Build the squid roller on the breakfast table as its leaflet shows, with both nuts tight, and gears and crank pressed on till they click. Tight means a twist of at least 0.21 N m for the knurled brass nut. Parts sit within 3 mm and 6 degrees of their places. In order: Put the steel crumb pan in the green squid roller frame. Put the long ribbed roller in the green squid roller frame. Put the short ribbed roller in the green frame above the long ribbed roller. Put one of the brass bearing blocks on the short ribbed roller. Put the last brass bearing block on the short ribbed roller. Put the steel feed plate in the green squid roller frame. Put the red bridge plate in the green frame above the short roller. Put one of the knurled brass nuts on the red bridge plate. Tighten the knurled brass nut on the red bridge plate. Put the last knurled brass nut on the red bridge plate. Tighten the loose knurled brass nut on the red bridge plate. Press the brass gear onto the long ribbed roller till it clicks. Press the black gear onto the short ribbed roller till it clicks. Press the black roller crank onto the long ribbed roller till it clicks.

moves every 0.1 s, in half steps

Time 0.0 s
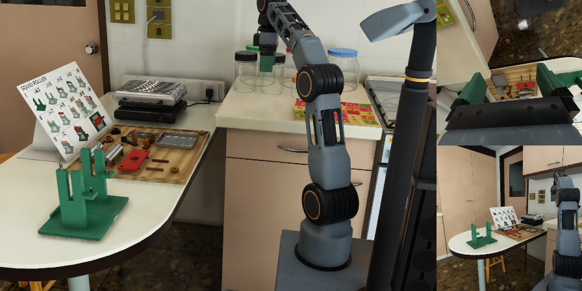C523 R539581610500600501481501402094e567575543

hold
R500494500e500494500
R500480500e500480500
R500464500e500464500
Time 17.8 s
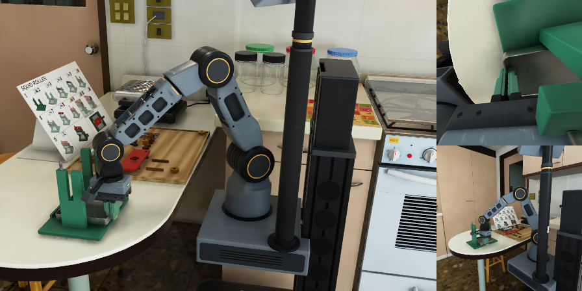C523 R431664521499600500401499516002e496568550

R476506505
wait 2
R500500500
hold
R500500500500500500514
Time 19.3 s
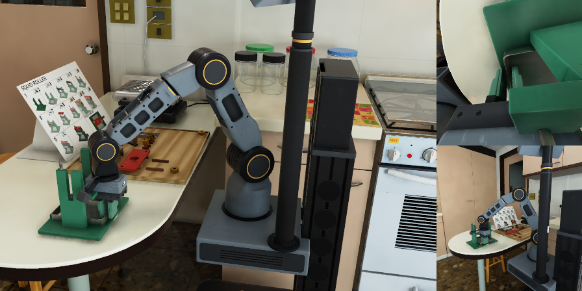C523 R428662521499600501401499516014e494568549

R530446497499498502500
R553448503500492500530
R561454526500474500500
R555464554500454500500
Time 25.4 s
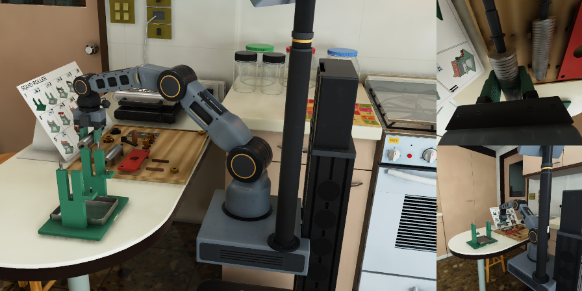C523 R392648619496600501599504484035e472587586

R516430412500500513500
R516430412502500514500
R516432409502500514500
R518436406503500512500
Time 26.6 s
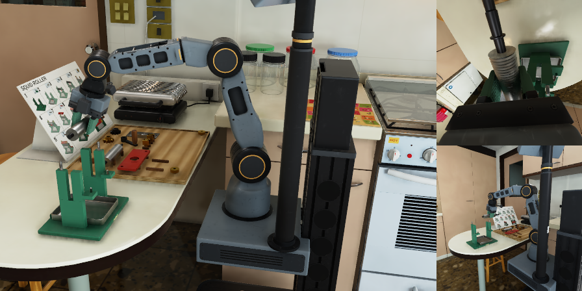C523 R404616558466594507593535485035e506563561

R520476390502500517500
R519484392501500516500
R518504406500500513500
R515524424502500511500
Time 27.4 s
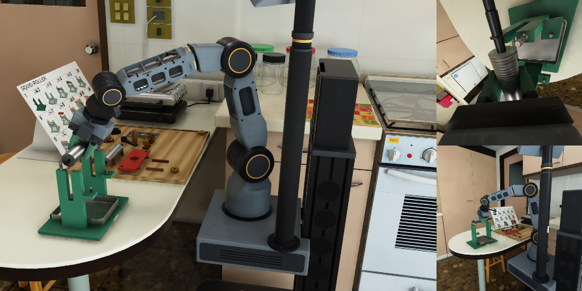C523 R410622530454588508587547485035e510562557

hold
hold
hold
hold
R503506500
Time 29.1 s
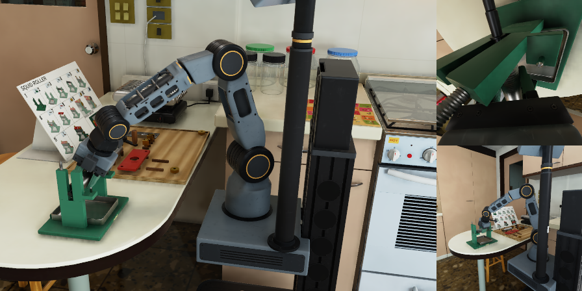C523 R410644530453588507587548486035e505564555

R502516501
R501504498
hold
hold
R500496500
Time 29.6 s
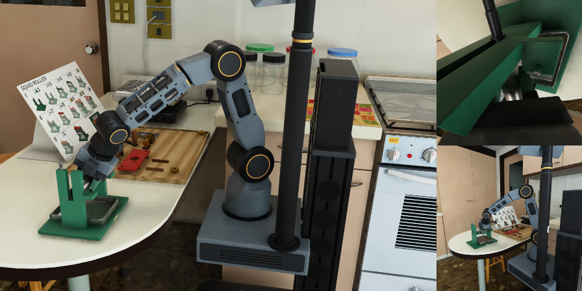C523 R410647530453588508587548486035e504564554

hold
hold
hold
R500500500500500500514
R500500500500500500512
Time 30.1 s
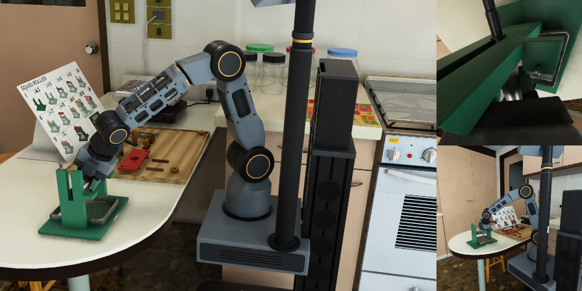C523 R410647530453588507587548486035e504564554

hold
hold
hold
hold
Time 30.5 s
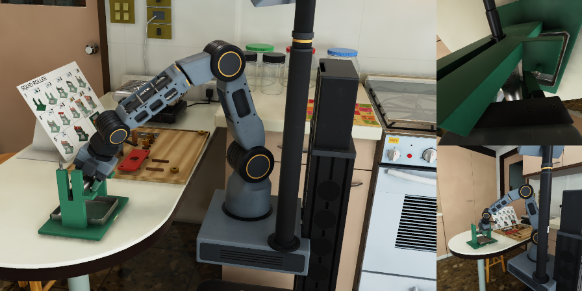C523 R410647530453588507587548486047e504564554

hold
hold
R511482498
R522460497
R535436494
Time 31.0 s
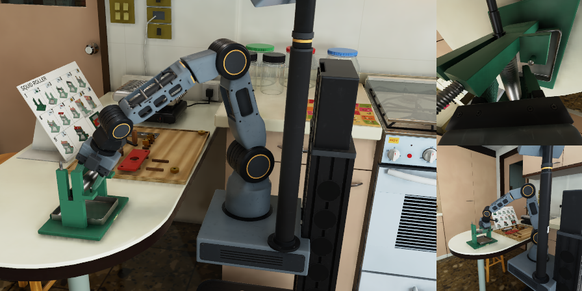C523 R413641530453588507587548485047e507563555

R538424496500500500505
R532414511500500497500
R520410533499500494500
R506410555499500492500
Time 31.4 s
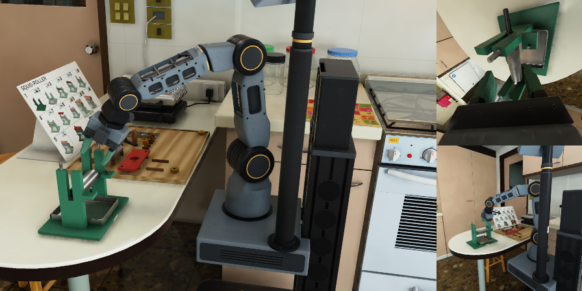C523 R419623534455589507588546485052e518561560

R498416569498500489500
R492428584498500486500
R491444596496500485500
R489472604498500483500
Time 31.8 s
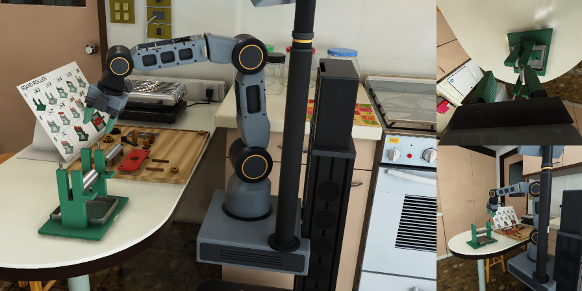C523 R417610552464593505592537485052e520561562

R489498607499500484503
R489526607499500484500
R490546603498500486500
R491562596498500486496
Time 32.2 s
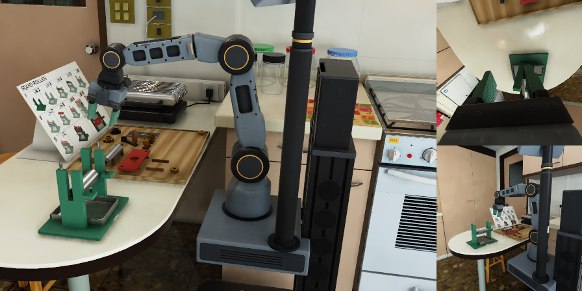C523 R415616574474597504595526485055e513561564

R493568590498500486500
R494572588498500486500
R493572590500500487500
R491572591500500487505
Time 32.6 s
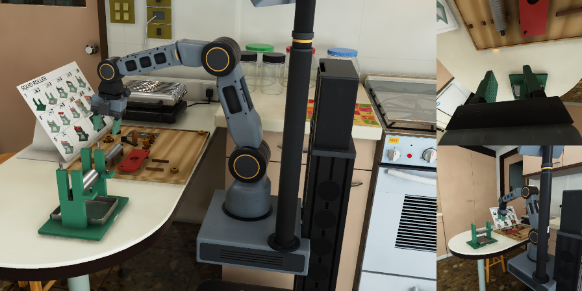C523 R413631592484599502598516485050e503564569

R491572591500500487500
R491572588500500487500
R492570587498500489500
R493568585498500489500
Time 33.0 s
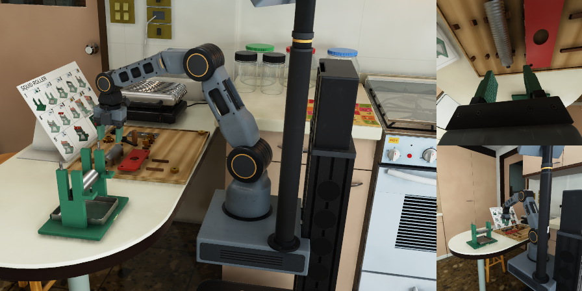C523 R411644609492600501599508485050e490570578

R493562580498500489500
R495552564500500490500
R495538546500500493500
R498518523
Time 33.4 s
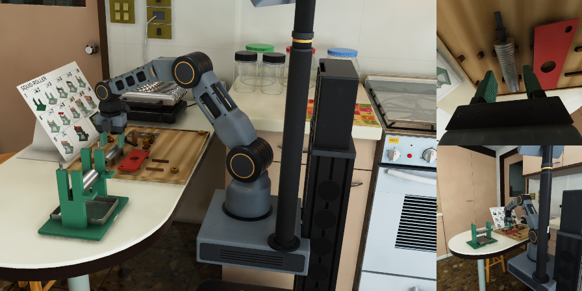C523 R410655623500600500599500485050e482578586

hold
hold
hold
R500514497
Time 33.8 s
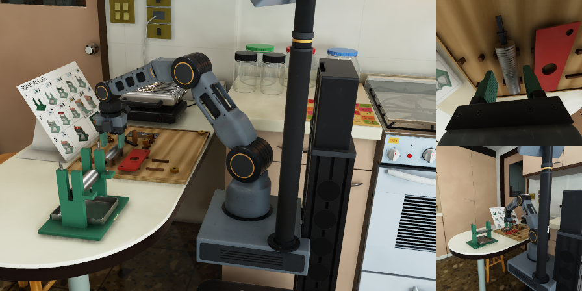C523 R410656623500600500599500485050e481579586

R499528494
R499534494
R500534497500502500500
R501530498
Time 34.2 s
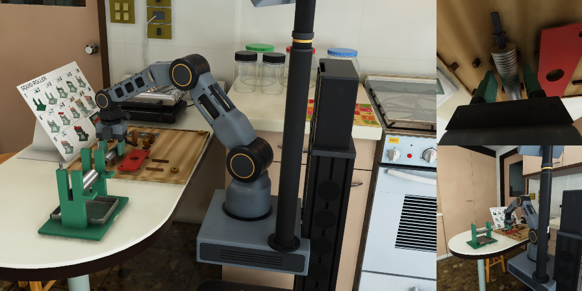C523 R410663622500600500599500484050e480580587

R500526500
R500514500
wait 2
R500500500500500500460
R500500500500500500460
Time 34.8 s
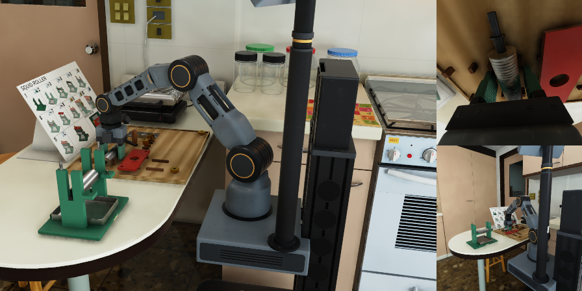C523 R410665622500600500599500484050e479581587

R500500500500500500460
R500498500500500500460
R500500500500500500464
hold
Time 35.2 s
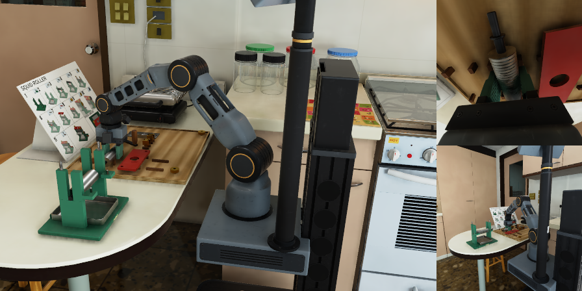C523 R410666622500600500599500484036e479581587

hold
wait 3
R500478500
R500454497
R499424484
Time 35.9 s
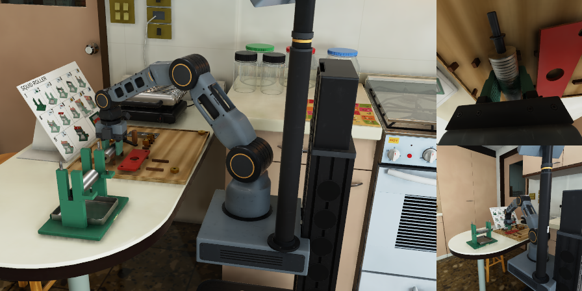C523 R410660622500600500599500484035e480580587

R500408467500500503500
R500412440502500507500
R500424417503500510500
R498434406500500510500
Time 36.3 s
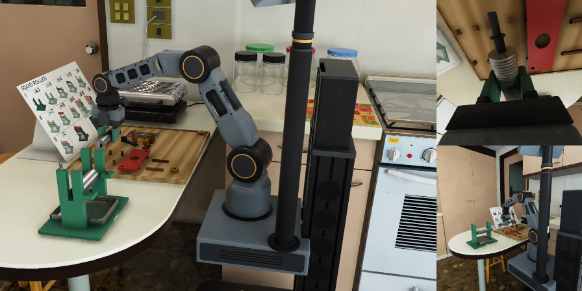C523 R410643608495600502599505484035e488572579

R499436409500500510500
R499436409500500510500
R498434406500500510500
R499434404500500510500
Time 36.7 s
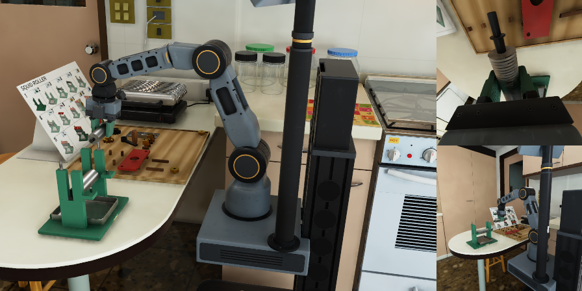C523 R410631589488599502598513484035e496566570

R500436407503500510500
R500434407503500510500
R499436409500500510500
R500438407500500510500
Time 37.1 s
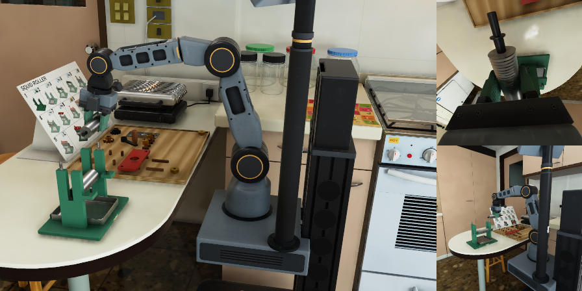C523 R410618569481598504597520484035e504564565

R498442403502500511500
R499452399502502511500
R500468397502502511500
R499482392500500513500
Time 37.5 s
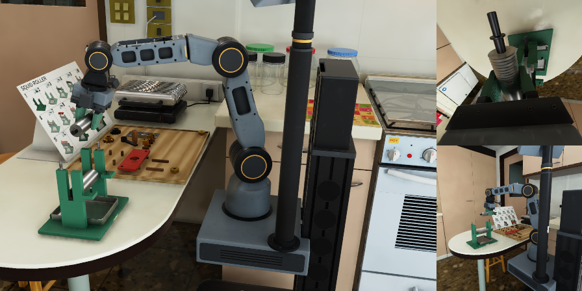C523 R410610551474596506595527483035e507563560

R501500393500500513500
R500524410500500510500
R499546432500500507500
R499552464
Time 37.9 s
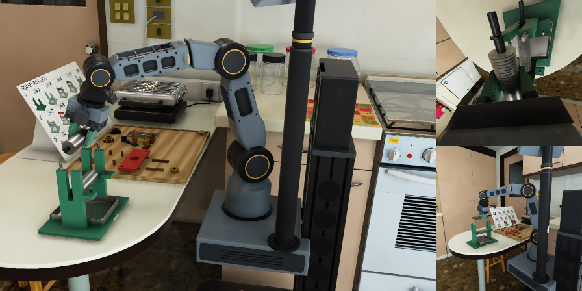C523 R411616530467594506593534483035e507563557

R501548486
R500526500
hold
R502496501
hold
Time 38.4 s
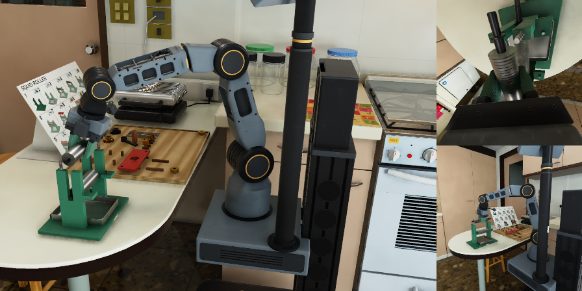C523 R410622530467594506593534483035e506563556

R502498501
R502504501500498503500
R503514502
R503520502
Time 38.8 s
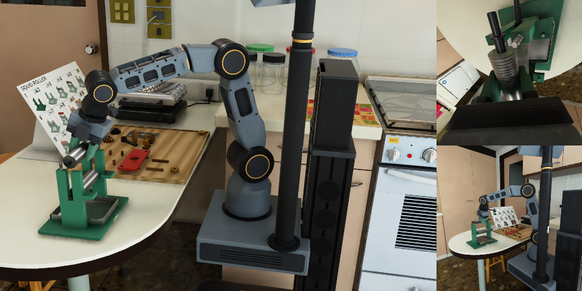C523 R411623530465594506592535484035e507563556

R502524501
R500532500
R500536500
R502542501
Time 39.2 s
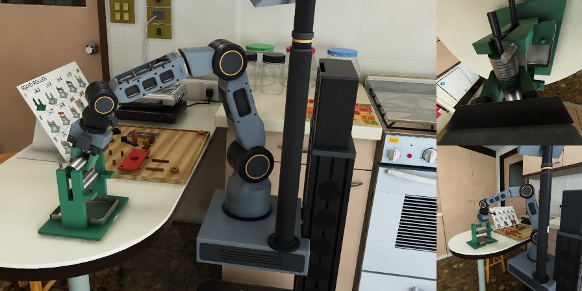C523 R411632530465594506592535484035e505564556

R502540501
R502534501
R501520498
hold
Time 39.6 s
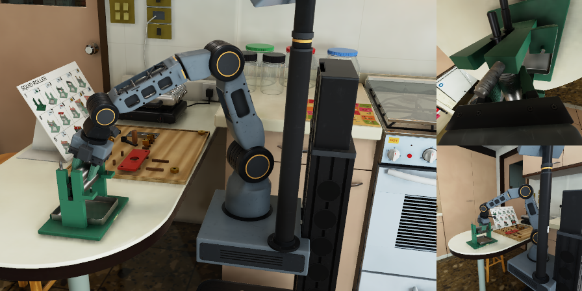C523 R411638530465594506592535484035e503564555

hold
hold
R502498501
R500502500500500500514
R500502500500500500512
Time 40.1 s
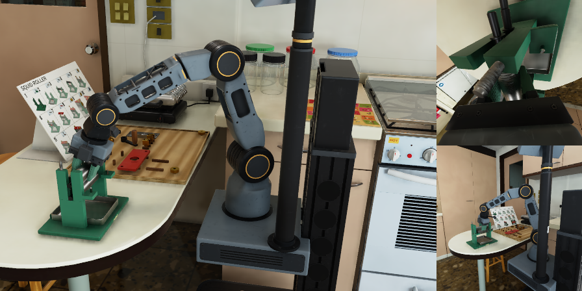C523 R411638530465594506592535484035e503564555

hold
hold
hold
hold
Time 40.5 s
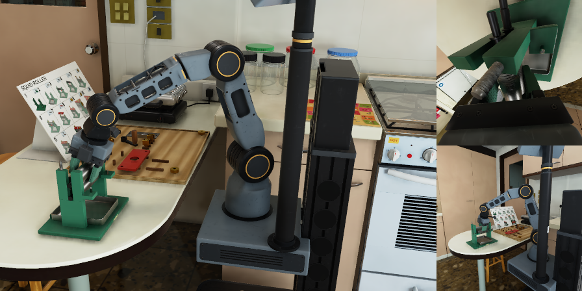C523 R411639530465594506592535484047e503564555

hold
hold
R507478500
R517454498
R525430496
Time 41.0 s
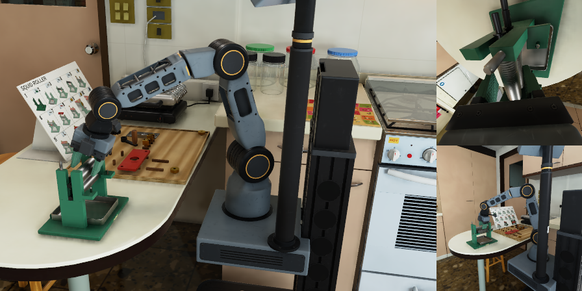C523 R413632530465594506592535484047e506563556

R529420502500502500488
R528418526497510498500
R526422555495520496500
R523436582494530495500
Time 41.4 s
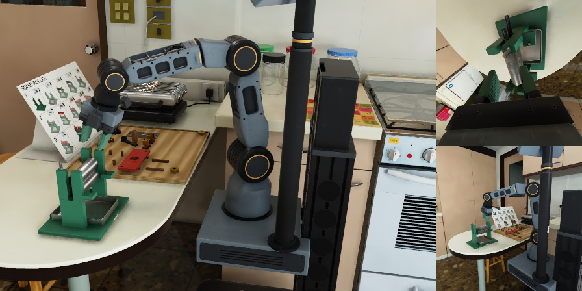C523 R419616537467594507591534475036e514561559

R520450600494538495500
R517466610493542492500
R517480613492542491500
R519498614492542494500
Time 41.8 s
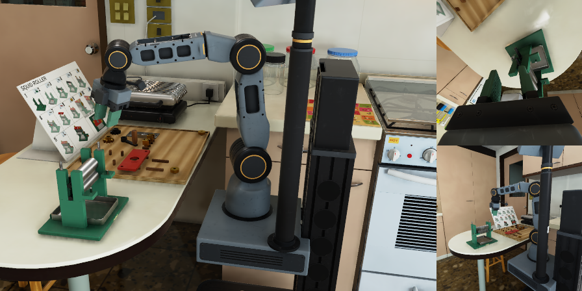C523 R422610557473596509583528451035e519561562

R519512614492542494500
R519530612493542492500
R517544610493540492500
R516550605494540495500
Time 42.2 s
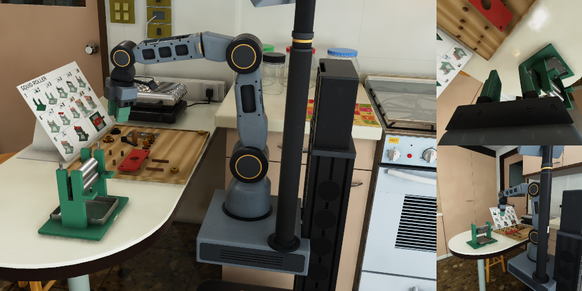C523 R425616583481598510563520425035e519561564

R517554603494538495500
R517558603493538492500
R516558602493538492500
R516558602494538495500
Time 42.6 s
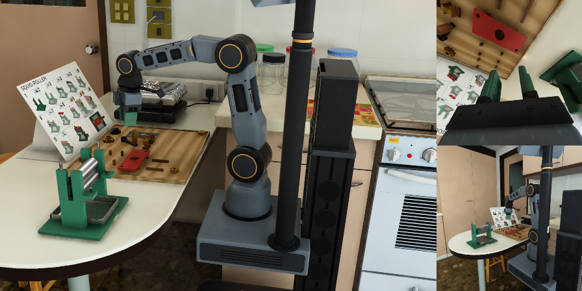C523 R428626601488599509544513411035e513562568

R516558602494538495500
R517558603494538495500
R516558602495538494500
R519558602493538492500
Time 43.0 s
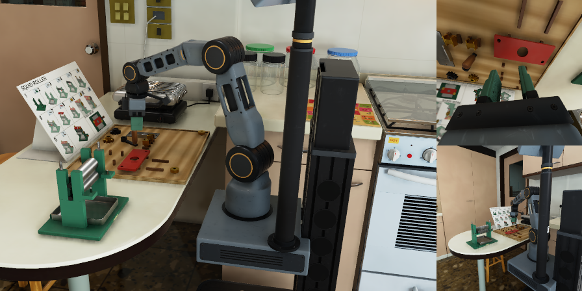C523 R432639625494600506516507402035e504565577

R517558600492538494500
R515558599494538495500
R514554591495534496500
R512542574495528496500
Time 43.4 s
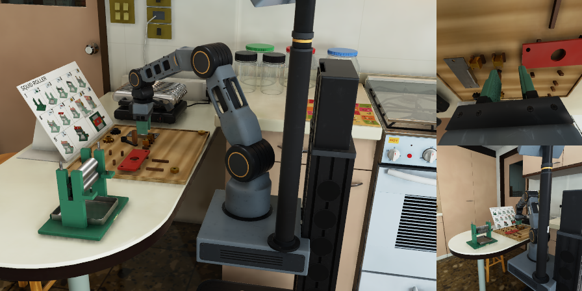C523 R435650644499600501491501400035e496571589

R509532554497520498500
R504516528500510497500
hold
hold
R500502500
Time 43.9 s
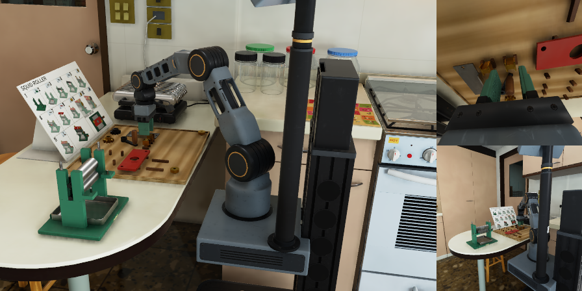C523 R435652650500600500484500401035e493575595

hold
hold
R500514497
R501526496499500502500
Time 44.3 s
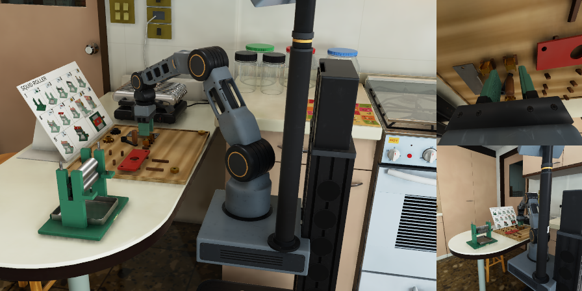C523 R435653650500600500484500401035e493575595

R501534496
R501532498
R501532498
R500526500
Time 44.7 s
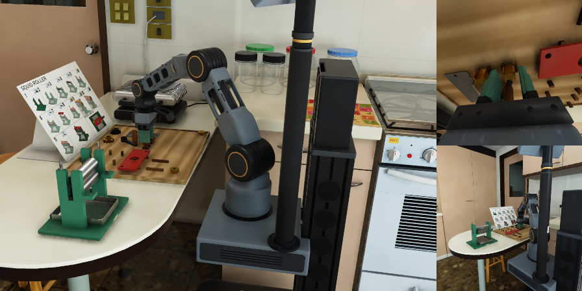C523 R435661649500600500484500401035e492576596

R500514500
hold
hold
R500500500500500500464
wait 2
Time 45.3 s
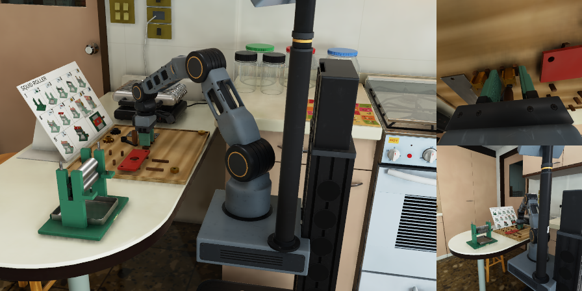C523 R435663649500600500484500401035e491577596

hold
hold
hold
hold
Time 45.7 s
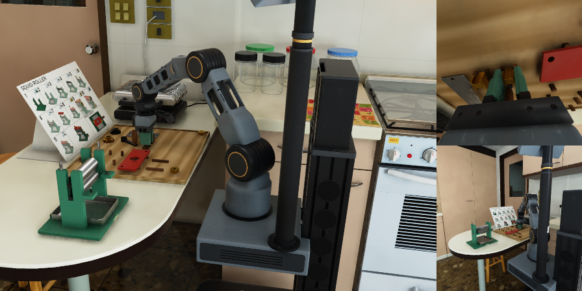C523 R435663649500600500484500401021e491577596

hold
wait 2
R500476500
R498452496
R494430478
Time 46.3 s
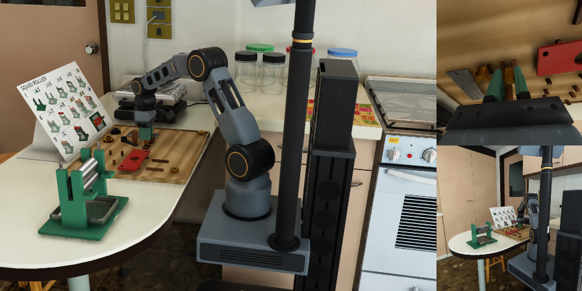C523 R435658649500600500484500401021e492575595

R487426455
R478436426
R472450404
R469460394
